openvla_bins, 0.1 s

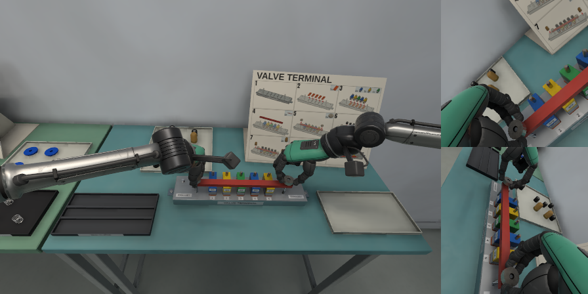R 186 86 568, -4 74 68, -92 -30 27, 20, tips 16 29 124, 24 64 125, 6 64 125, -10 40 59, -21 40 53. L -65 83 558, -5 74 67, -11 66 -74, 20, tips 15 -30 124, 24 -64 125, 6 -65 125, -9 -40 59, -21 -40 53. Base. Camera 535, 4 -73 -68

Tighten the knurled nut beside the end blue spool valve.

128 129 127 125 147 147 14 128 128 128 128 128 128 128 129 129 128 128 128 128 128 127 128 128 128 127 149 148 13 128 129 129 128 128 128 128 127 128 128 127 128 128 128 127 128 128 128
